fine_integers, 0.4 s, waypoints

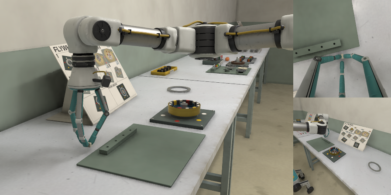R 667 -30 27, -4 7 -100, 69 72 3, 12, tips 0 -8 200, 10 5 201, -16 9 199. Base. Camera 207 598 356, 39 -88 -26, -91 -41 0
66661,-3047,2688,-11438,-28592,-805,1213,0,-842,19966,956,547,20051,-1569,875,19909,0,0,0

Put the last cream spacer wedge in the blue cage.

66734,-3086,3996,-11436,-28587,-801,816,0,-573,19874,784,195,19956,-1544,848,19900,2,-5,1
